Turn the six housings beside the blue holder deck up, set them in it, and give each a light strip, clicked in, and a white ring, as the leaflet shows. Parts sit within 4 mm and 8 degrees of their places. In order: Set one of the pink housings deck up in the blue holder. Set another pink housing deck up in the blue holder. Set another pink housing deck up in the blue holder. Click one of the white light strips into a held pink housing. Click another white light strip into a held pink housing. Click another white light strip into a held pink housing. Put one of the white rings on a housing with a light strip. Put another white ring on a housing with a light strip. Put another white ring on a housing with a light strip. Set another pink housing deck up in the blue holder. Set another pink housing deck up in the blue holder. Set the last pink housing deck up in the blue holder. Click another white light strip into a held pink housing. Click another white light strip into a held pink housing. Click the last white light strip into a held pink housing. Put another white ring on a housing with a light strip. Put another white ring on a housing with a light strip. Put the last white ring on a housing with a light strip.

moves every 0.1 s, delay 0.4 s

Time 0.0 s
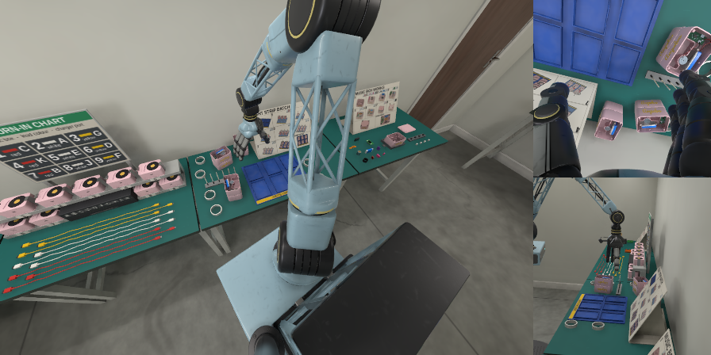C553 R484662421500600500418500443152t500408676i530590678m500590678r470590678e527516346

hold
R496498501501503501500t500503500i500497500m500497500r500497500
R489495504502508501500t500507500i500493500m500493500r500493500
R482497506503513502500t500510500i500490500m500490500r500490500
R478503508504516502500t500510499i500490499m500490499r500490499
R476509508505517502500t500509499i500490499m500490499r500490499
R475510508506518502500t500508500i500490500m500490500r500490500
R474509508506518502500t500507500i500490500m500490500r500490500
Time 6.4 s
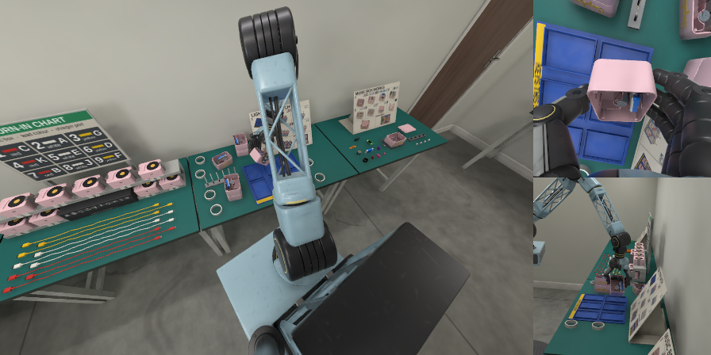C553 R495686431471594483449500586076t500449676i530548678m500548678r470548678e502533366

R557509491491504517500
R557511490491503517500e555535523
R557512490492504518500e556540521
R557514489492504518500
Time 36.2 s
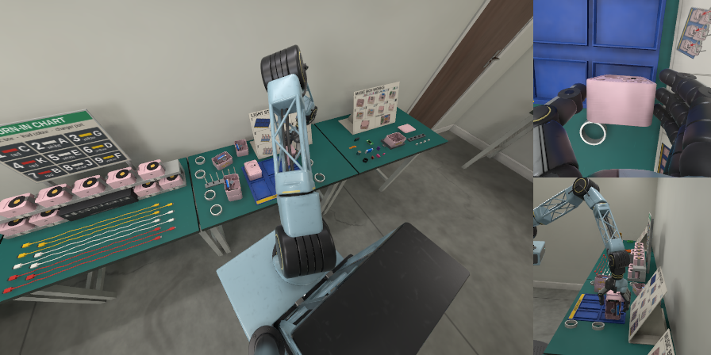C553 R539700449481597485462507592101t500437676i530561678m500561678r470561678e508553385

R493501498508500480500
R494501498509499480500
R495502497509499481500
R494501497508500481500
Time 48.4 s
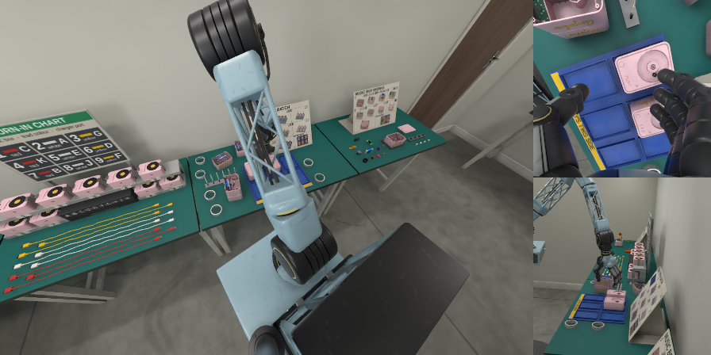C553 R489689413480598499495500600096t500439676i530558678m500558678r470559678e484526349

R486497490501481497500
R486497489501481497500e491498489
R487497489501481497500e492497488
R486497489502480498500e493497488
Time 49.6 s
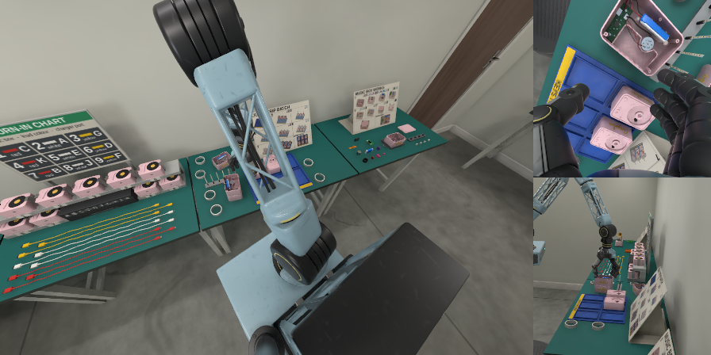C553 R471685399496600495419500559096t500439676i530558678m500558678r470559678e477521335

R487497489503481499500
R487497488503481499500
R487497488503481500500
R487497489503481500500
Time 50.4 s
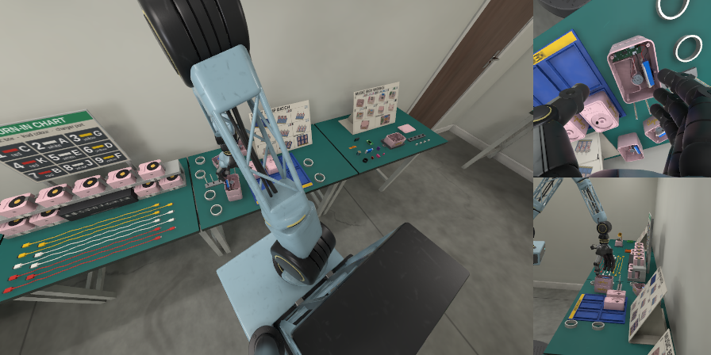C553 R460683389500600502400500505096t500439676i530558678m500558678r470559678e478516326

R496508496501494500500e498503504
hold
hold
hold
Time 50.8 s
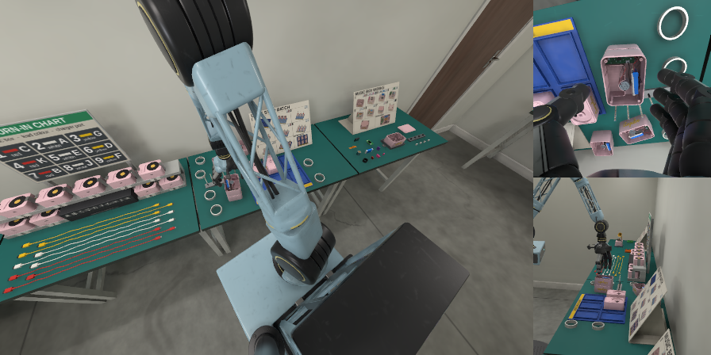C553 R455683386498600507402500480096t500439676i530558678m500558678r470559678e478516324

R501512501500499500500
R502524502500498500500t500503500i500499500m500499500r500498500
R502532502t500506500i500495500m500495500r500495500
R501531501500499500500t500509500i500492500m500492500r500491500
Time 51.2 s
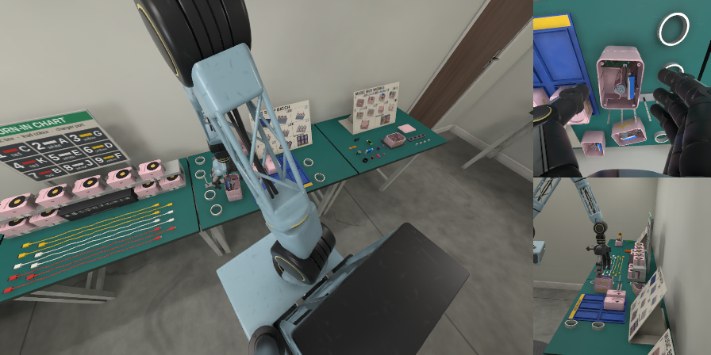C553 R455684385498600507403500477096t500439676i530558678m500558678r470559678e478516325

R500524499t500511500i500489500m500490500r500489500
R500515500500500500500i500495500m500495500r500495500
R500507500t500499500i500495500m500495500r500495500
Rt500504500i500497500m500497500r500497500
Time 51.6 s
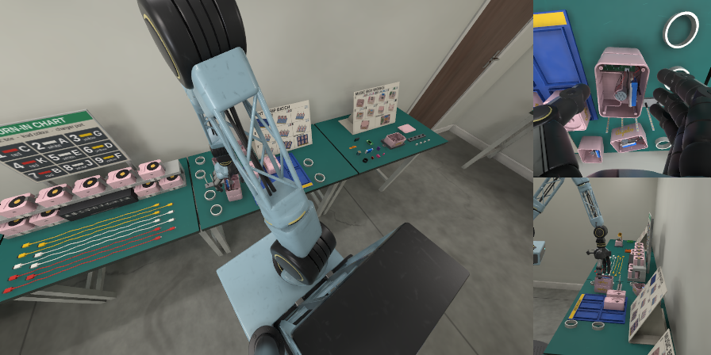C553 R455694385499600507403500475091t500442676i530556678m500556678r470556678e474522334

Rt500516498i500492499m500492499r500491499
Rt500528495i500487498m500488498r500487498
Rt500530494i500485498m500486498r500485498
Ri500484498m500485498r500484498
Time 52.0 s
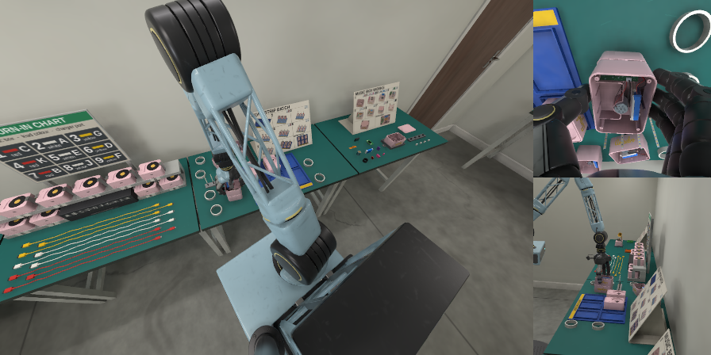C553 R455700385499600507403500475080t500447676i530550678m500550678r470549678e472525337

Rt500527495i500485498m500486498r500485498
Rt500525496i500486499m500487499r500486499
R502498500t500523497i500487499m500488499r500487499
R508489503498504499500i500488499
R515481506495508499500t500522497
R523481510492512499500r500488499
R531487513490515499500e512499509
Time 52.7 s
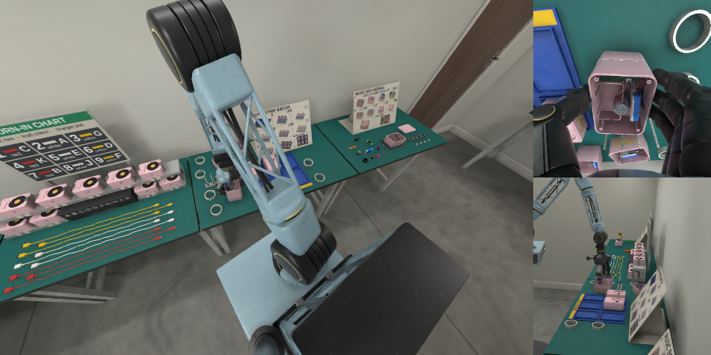C553 R455700385499600507403500475076t500449675i530548678m500548678r470548678e472525338

R533491515489517499500m500489499
R534492514489517500500
R535492514489517500500t500521497
R535492514489517501500
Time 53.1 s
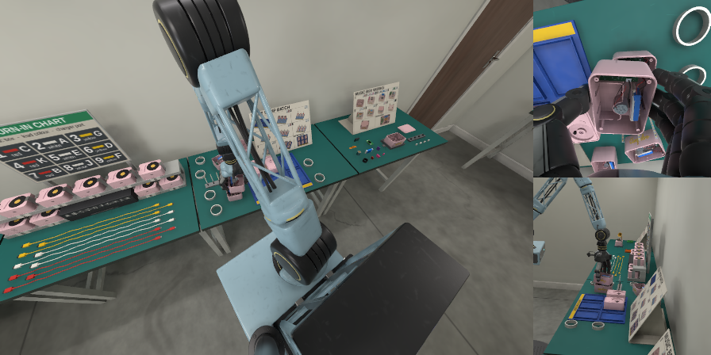C553 R464693389500600497400500490076t500449675i530549678m500548678r470548678e478522338

R534492514489517502500
R534491514489518502500
R535492514489517503500
R535493513490517504500e520509522
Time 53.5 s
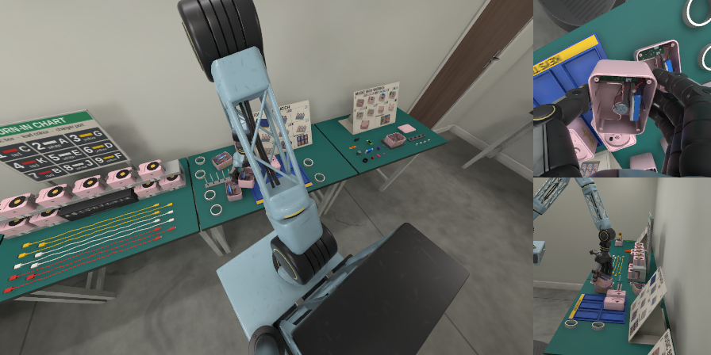C553 R477690393498599483401500512076t500449675i530549678m500548678r470548678e482523343

R536493513490517504500
R535493513490517505500
R535495513491517506500
R536496513491517506500
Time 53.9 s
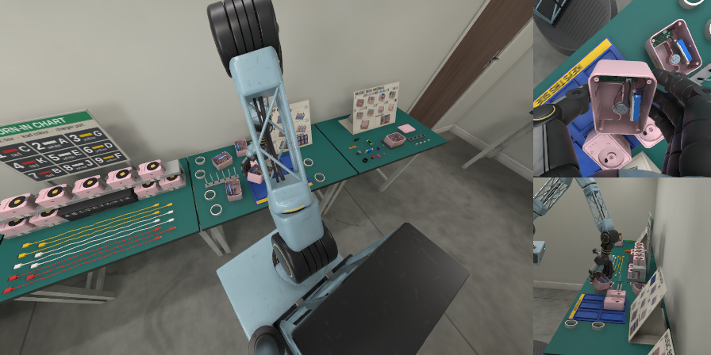C553 R491687398488595470407500537076t500449675i530549678m500548678r470548678e492525352

R536496512491517507500
R535498512492517507500
R536499512493517508500e531516522
R536499512493517508500
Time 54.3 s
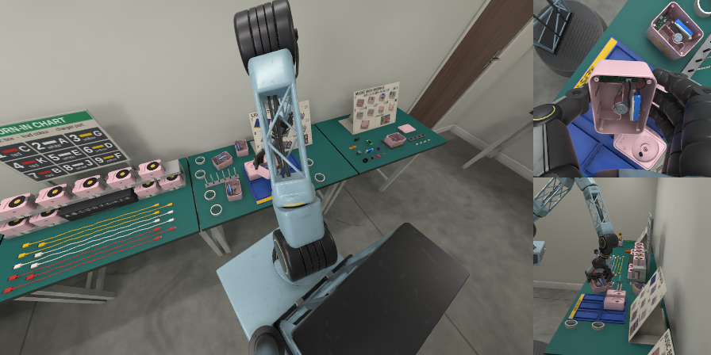C553 R507684404471588462421500561076t500449675i530549678m500548678r470548678e504531364

R535500511493517509500
R536501511494518509500
R536502511495518510500
R535502511496517510500
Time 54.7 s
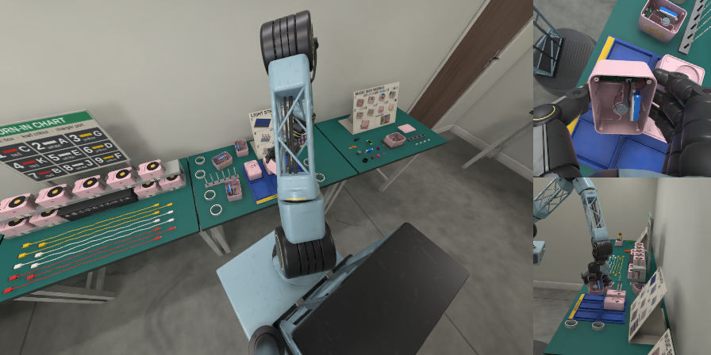C553 R521683409452579462438500579076t500449675i530549678m500548678r470548678e518538373

R535503511496517510500e539521513
R535504510496517510500e539522512
R535506510497518511500e542522509
R536506510498518511500e544522506
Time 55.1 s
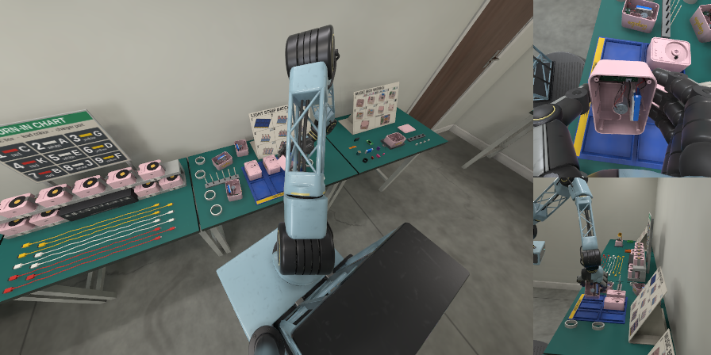C553 R534683413435570469457500590076t500449675i530549678m500548678r470548678e530543378

R535507509499518511500e543523504
R534508510500517511500
R534509510500517511500
R535509509501518511500
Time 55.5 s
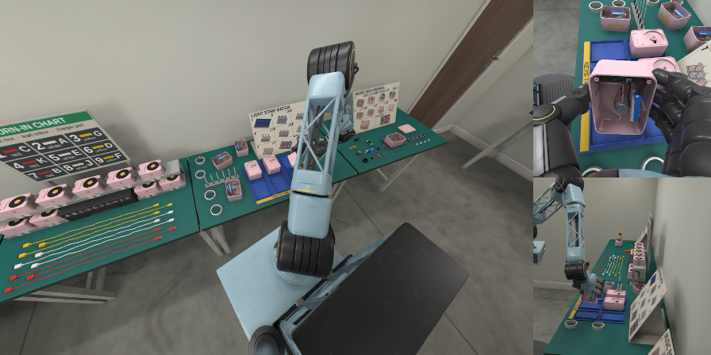C553 R550685419419557487484501599076t500449675i530549678m500548678r470548678e551554384

R534509509502518511500
R533509509502518511500
R534510510502518511500e537524494
R533510509503518510500e535524493
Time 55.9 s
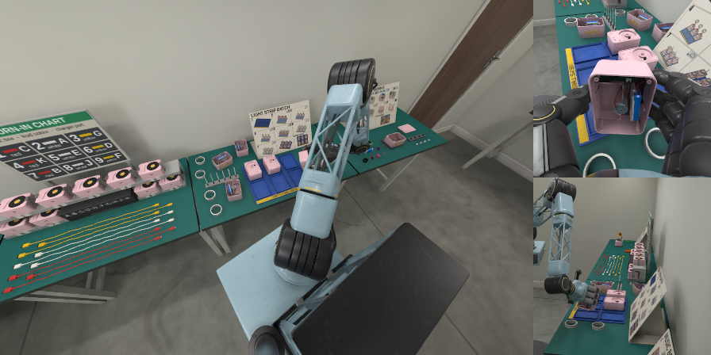C553 R564688423410543508509500600076t500449675i530549678m500548678r470548678e569564384

R533510509504518510500e535524491
R533509509505518510500e534523489
R532509510506518510500
R530511509506517509500
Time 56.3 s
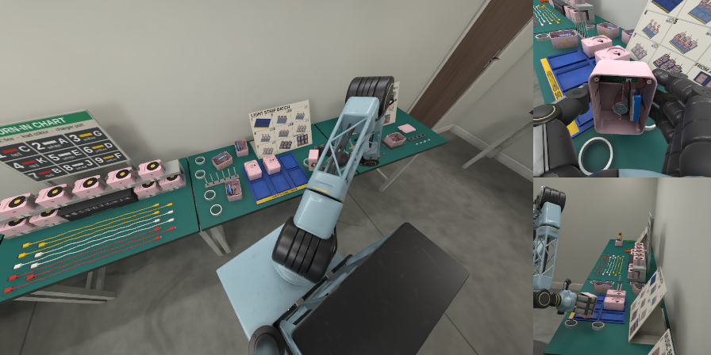C553 R578692428409528532533501594076t500449675i530549678m500548678r470548678e585574381

R523516507504513506500
R514519505503509504500
R504514503
hold
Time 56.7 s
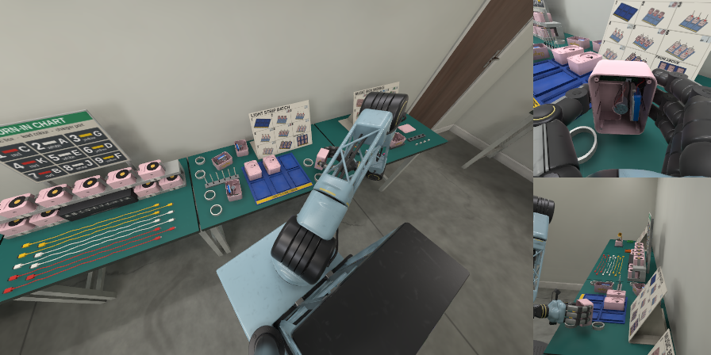C553 R591695432416515552553500585076t500449675i530549678m500548678r470548678e596582378

hold
hold
R500500500
R500502500
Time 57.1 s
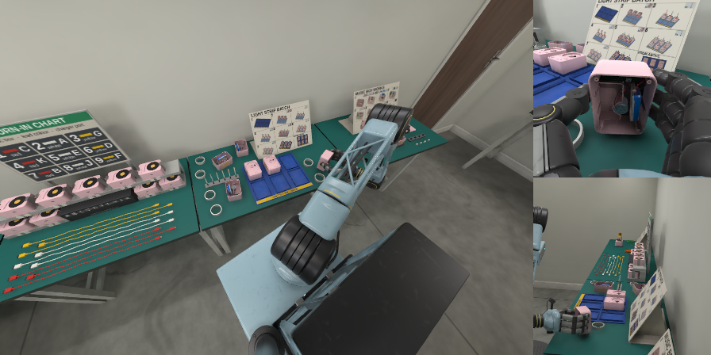C553 R596701434421508561561500579076t500449675i530549678m500548678r470548678e604591375

R500504499
R500505500
R500505500
R499505500
R499505500500501500500
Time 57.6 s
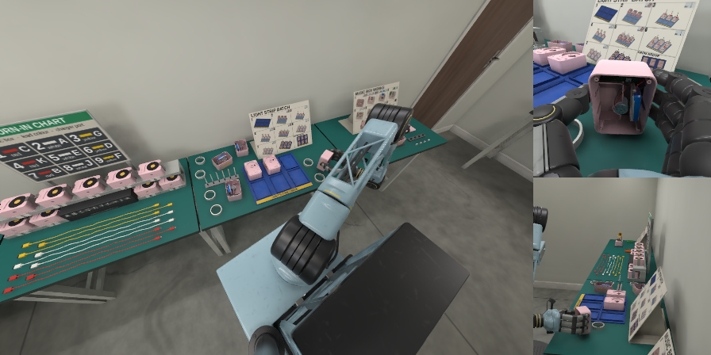C553 R596702434421509561561500579076t500449675i530549678m500548678r470548678e604591375

R500505500
R500505499
R500499500
hold
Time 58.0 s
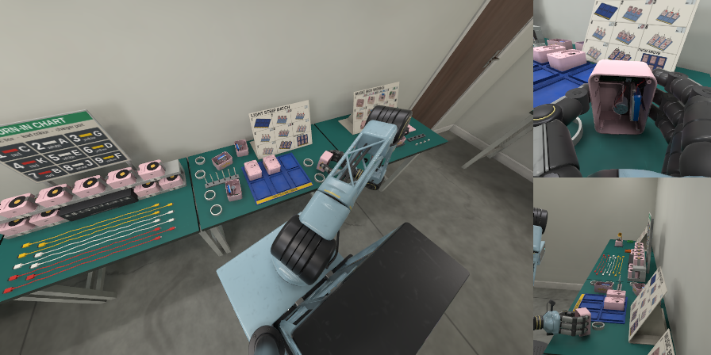C553 R596704434421509561561500579076t500449675i530549678m500548678r470548678e604593375

hold
R499500499
hold
hold
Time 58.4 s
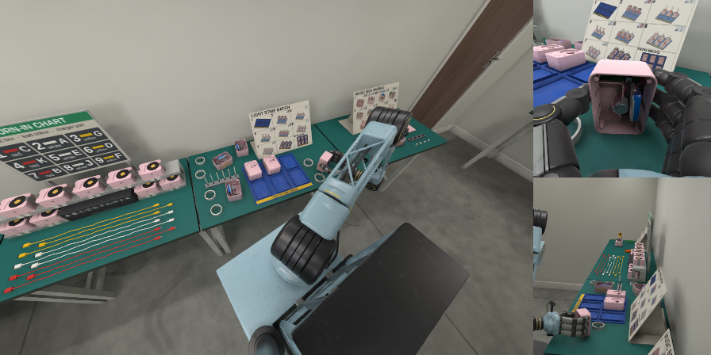C553 R596704434422509562562500578076t500449675i530549678m500548678r470548678e605593375

Rt500515498i500492499m500492499r500491499
R500499500t500504500i500498500m500498500r500498500
Rt500499500i500501500m500501500r500501500
hold
Ri500501500m500501500r500501500
R500499500499500499500t500499500i500501500m500501500r500501500
R500499500498500497500t500497500i500504500m500504500r500504500
R499498500496500494500t500493500i500507500m500507500r500507500
R498498501492500491500t500490500i500509500m500509500r500510500
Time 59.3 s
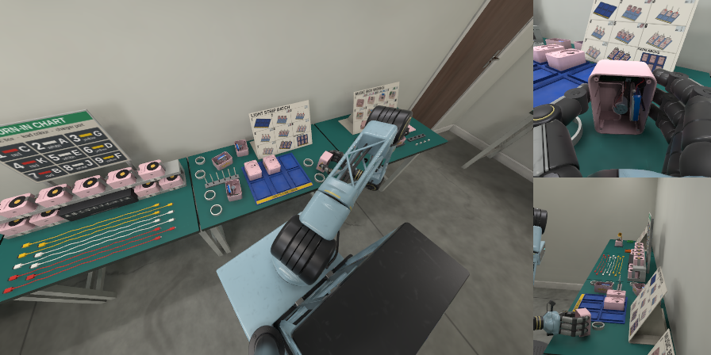C553 R596704434422509562562500578080t500447676i530550678m500550678r470550678e605593375

R497497501489500487500t500492500i500508500m500508500
R497497502488500485500
R497496502488500484500t500498500i500502500
R497497502488500484500e460466509
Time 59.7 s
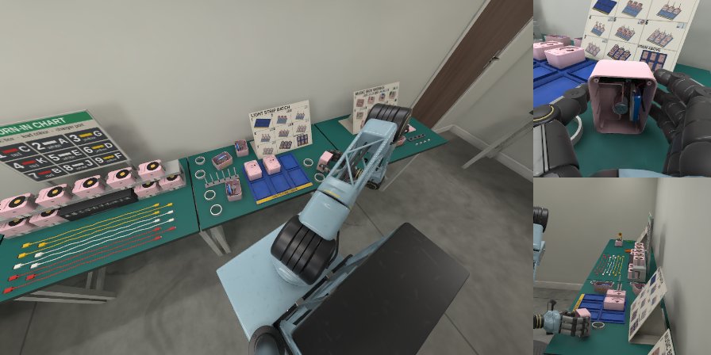C553 R596704434422514562562500578086t500444676i530553678m500553678r470553678e603590375

R497497502487499483500
R496497502487499484500
R497496503487500484500
R496497503488500484500
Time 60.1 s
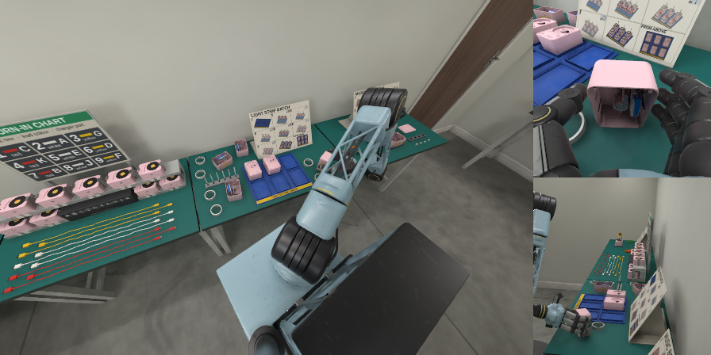C553 R595703435429541557562500578101t500437676i530561678m500561678r470560678e587573379

R496497503488499483500
R496498503487500483500
R496498503487500484500e450486508
R495499503487500484500
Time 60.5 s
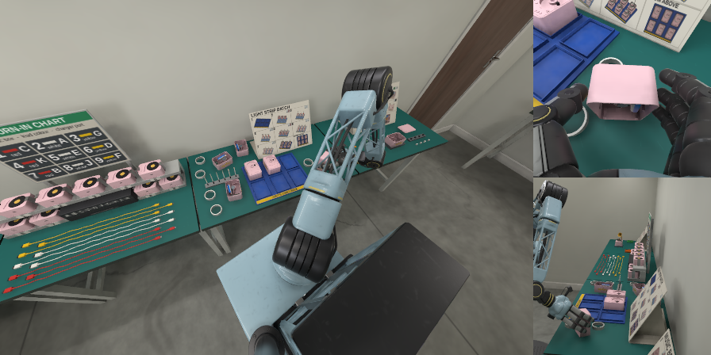C553 R594703435441565547562500578101t500437676i530561678m500561678r470561678e570561382

R495499503487499484500
R495499503487499483500
R495499503487500483500
R495500503487500484500
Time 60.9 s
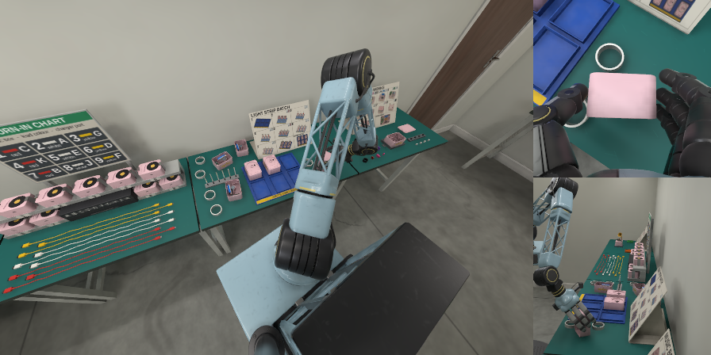C553 R593702436457584534562500578101t500437676i530561678m500561678r470561678e551555384

R495500503487500484500
R496500503487500483500e443519511
R495500503487499483500e441525511
R495501503487499484500e443530511
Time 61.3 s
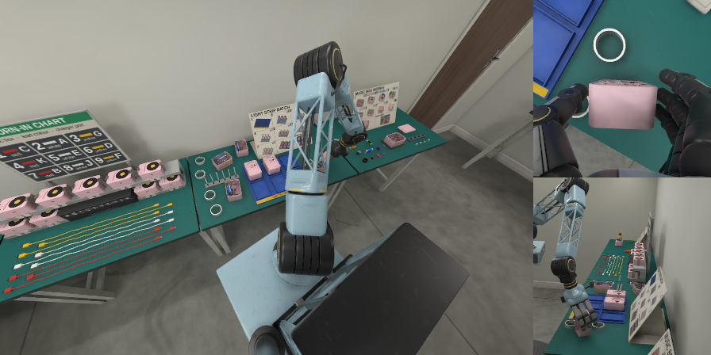C553 R592702437478596517562500578101t500437676i530561678m500561678r470561678e532555387

R496501503487500484500e446534510
R495502503487500483500
R494502503487500483500
R495502502487500483500
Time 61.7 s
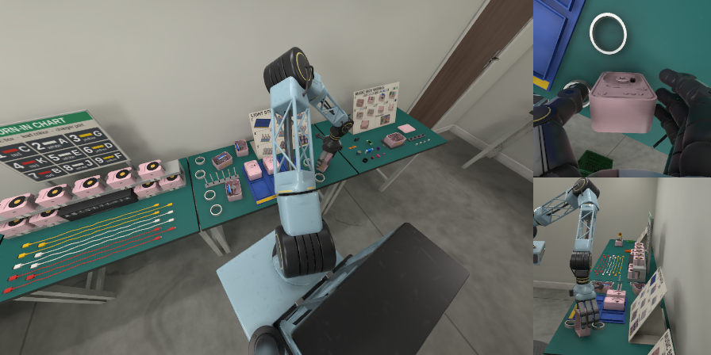C553 R592702438500600500562500579101t500437676i530561678m500561678r470561678e510563391

R496502502487500484500
R496502502487499484500
R496502502486499484500
R496503502486500484500e470556501
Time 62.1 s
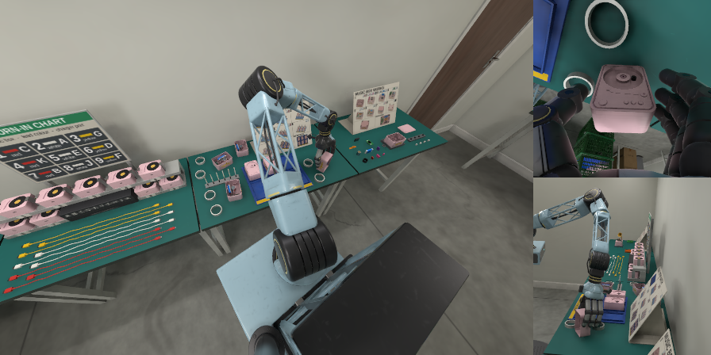C553 R590702439523596483562499578101t500437676i530561678m500561678r470561678e490579394

R497504502487500483500
R497504501487500483500
R497503501487500484500
R498503501487500484500
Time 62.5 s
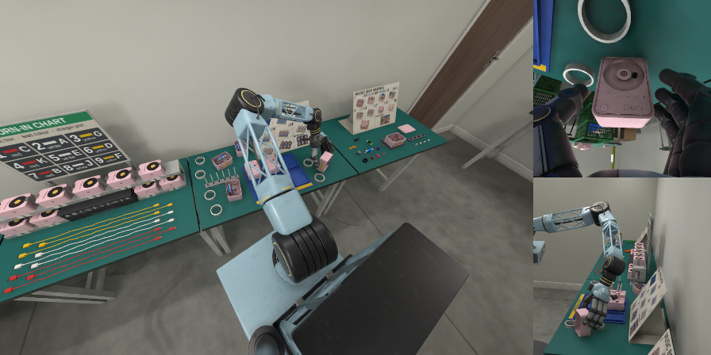C553 R589701439543584466562500579101t500437676i530561678m500561678r470561678e477599395

R497503501487500484500
R497503501487500484500
R498504501488500486500e500548497
R499504500490500489500
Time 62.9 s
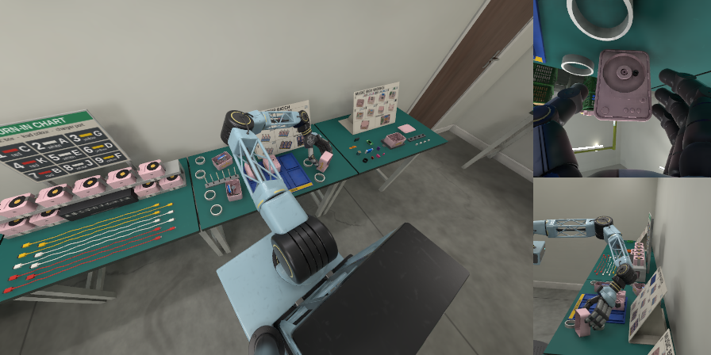C553 R588701440560565453562499579101t500437676i530561678m500561678r470561678e470619395

R500503499493500493500
R500501499497501496500
hold
hold
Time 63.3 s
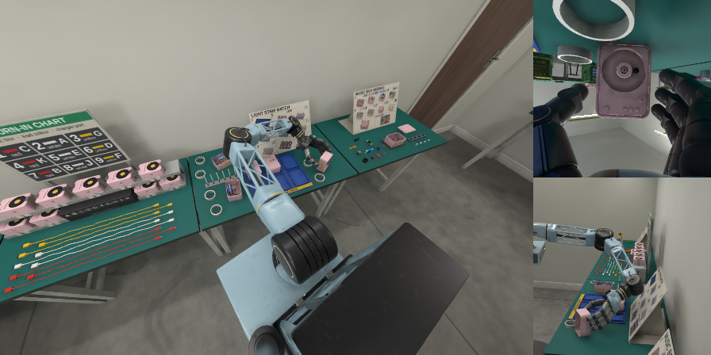C553 R587702441571543445561499579101t500437676i530561678m500561678r470561678e469637393

hold
hold
R505500498499501500500t500505500i500497500m500497500r500496500
R509501496499502500500t500509500i500493500m500493500r500493500
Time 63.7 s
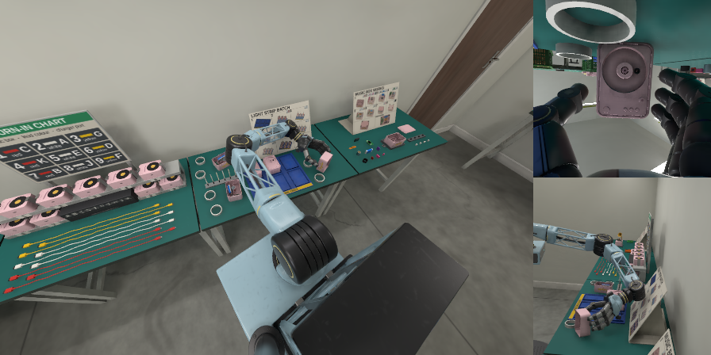C553 R587702441573537443562499578101t500437676i530561678m500561678r470561678e470640393

R511501495499503501500t500512500i500490500m500490500r500490500
R508501496500503501500i500489500m500489500r500489500
R505500498t500507500i500495500m500495500r500495500
R502500499t500493500i500495500m500495500r500495500
Rt500504500i500498500m500498500r500498500
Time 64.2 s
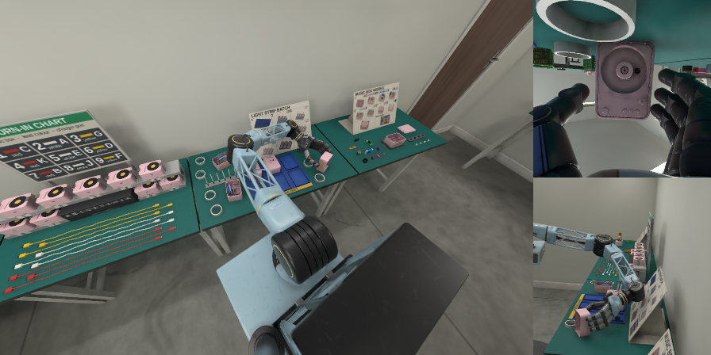C553 R590703440572537441564500577092t500442676i530557678m500557678r470556678e473641395

Rt500516498i500492499m500492499r500492499
Rt500529496i500487499m500487499r500487499
Rt500530495i500485498m500485498r500484498
Ri500483498m500483498r500483498
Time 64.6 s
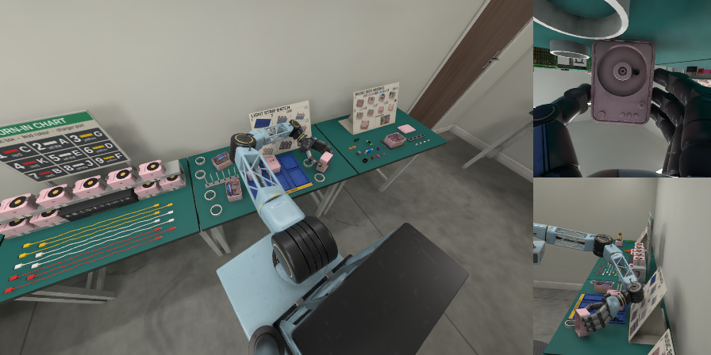C553 R591703439570537439565501576081t500446676i530550678m500550678r470550678e474640395

Rt500527495i500484498m500484498
R499498500t500524496i500485498m500485498r500485498
R493491501504502505500t500523496i500486498m500486498
R486484502508504510500t500522497m500487499r500486499
R482480503512505513500i500487499r500487499
R481483502513506513500t500522497
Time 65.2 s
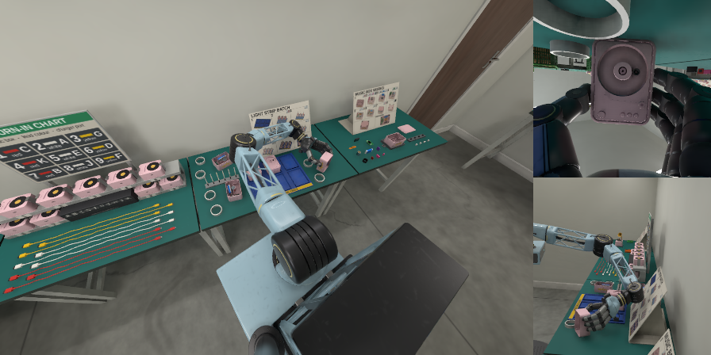C553 R591703439570537439565501576076t500449676i530548678m500548678r470548678e474640395

R480484503513506513500e498453498
R480486502513506513500t500521497e499457497
R480488502513506513500e500456495
R481489502514506513500e502456495
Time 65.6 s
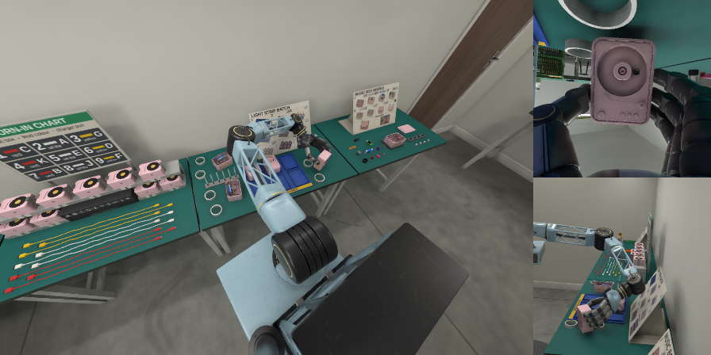C553 R586698439563551441568501573076t500448676i530548678m500548678r470548678e473628396

R481491502514506513500
R481492502515506512500
R480494502515506512500
R480495501515506512500
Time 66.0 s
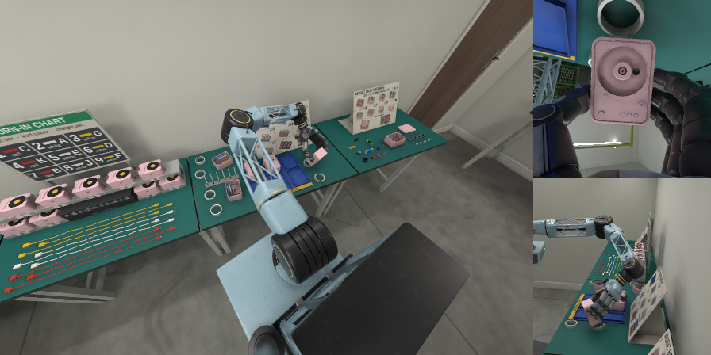C553 R577692441545574449575501567076t500448676i530548678m500548678r470548678e472604394

R481497501515506511500e502464488
R481499501515506511500e502466488
R481500501516506511500e503466487
R481500501516506510500
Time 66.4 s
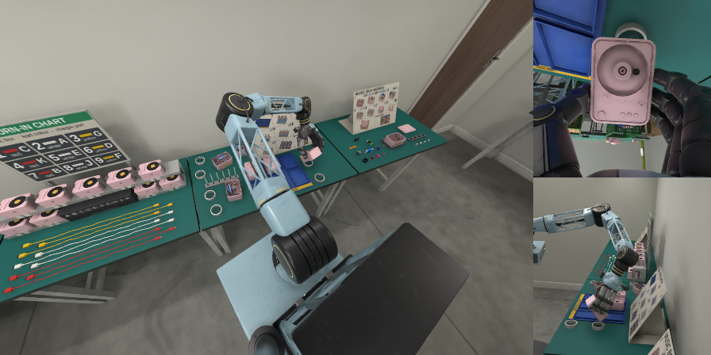C553 R569690442529588462579500561076t500448676i530548678m500548678r470548678e472591391

R481503500516506510500
R480505500516506509500
R481506500517506509500
R480507500517506509500e510471487
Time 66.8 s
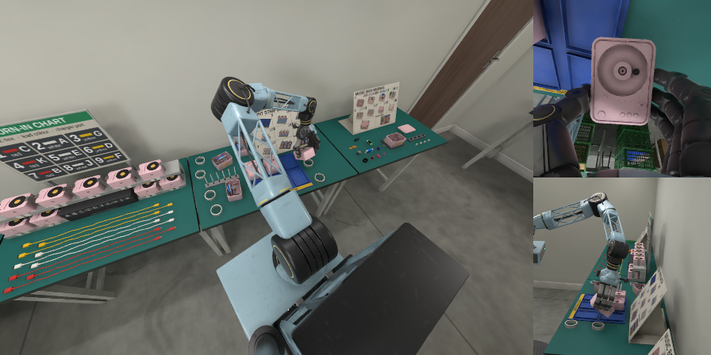C553 R560690443510598483585500553076t500448676i530548678m500548678r470548678e474573384

R480509501517506509500e512475489
R481512501517506508500e513479492
R483515500516505507500
R486518499513504505500
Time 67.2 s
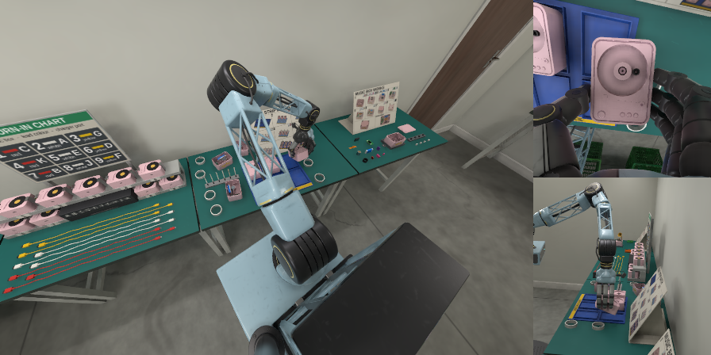C553 R551693444497600506589500546076t500448676i530548678m500548678r470548678e477560379

R491522499508503503500
R496524500504502502500
R499516500
hold
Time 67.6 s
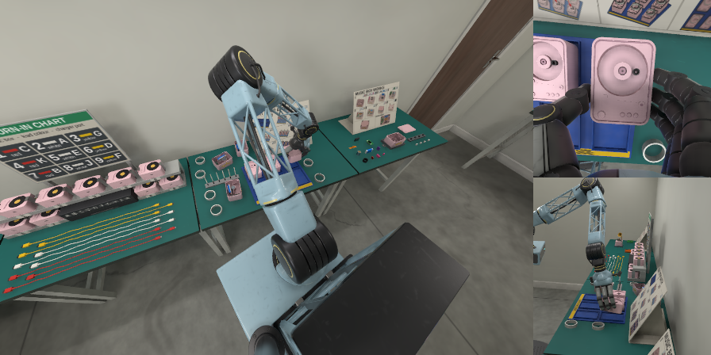C553 R543699444488595529592500539076t500448676i530548678m500548678r470548678e482554377

hold
hold
hold
R500502499
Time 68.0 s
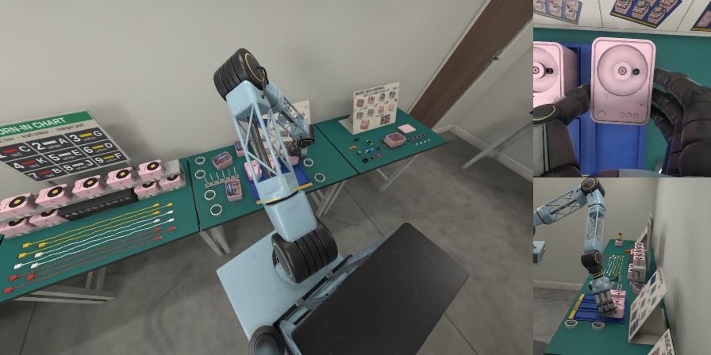C553 R542706444486593535593500537076t500448676i530548678m500548678r470548678e483557380

R499503498500499501500
R499504498
R500504498
R500505498
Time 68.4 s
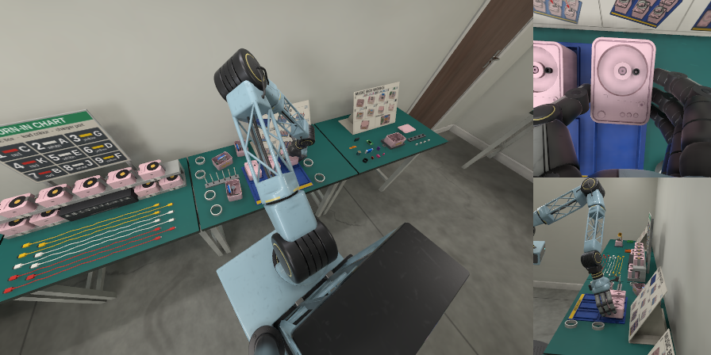C553 R542706444486593535593500537076t500448676i530548678m500548678r470548678e483557380

R500505498
R501504499500500501500
R501504500
R500505500
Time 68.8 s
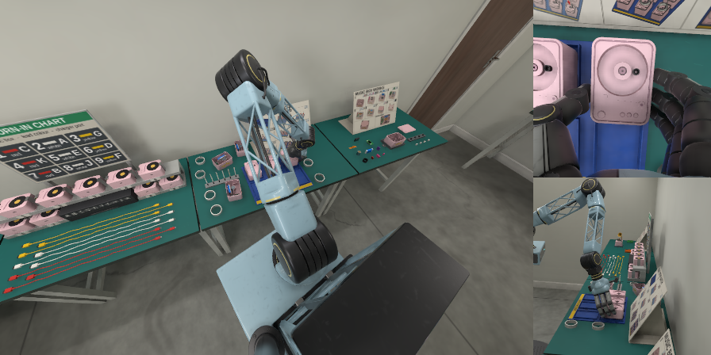C553 R541708444485593534593501538076t500448676i530548678m500548678r470548678e484559381

R499505500
R500505500
R500500500
hold
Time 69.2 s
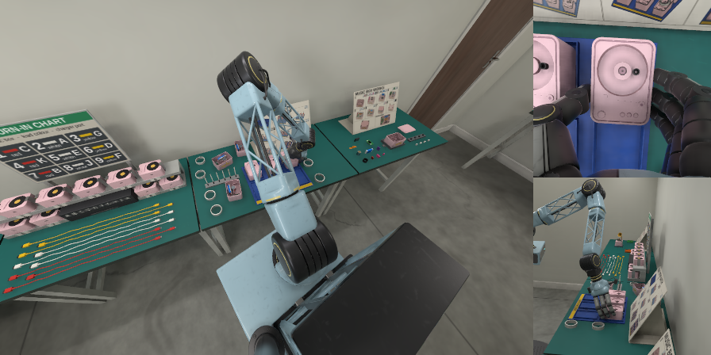C553 R542710443484593534593502538076t500448676i530548678m500548678r470548678e485560382

hold
hold
hold
hold
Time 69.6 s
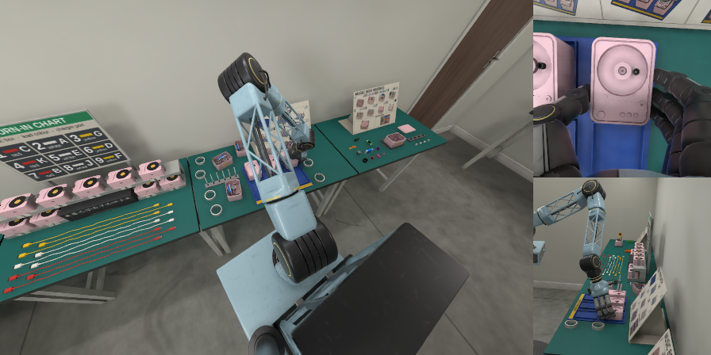C553 R542711443484593534593502538076t500448676i530548678m500548678r470548678e485560382

R499499500t500513499i500493499m500493499r500492499
Rt500502500i500499500m500499500r500499500
R500499500t500499500i500501500m500501500r500501500
hold
Rt500499500i500501500m500501500r500501500
Ri500501500m500501500r500501500
Rt500496500i500504500m500504500r500504500
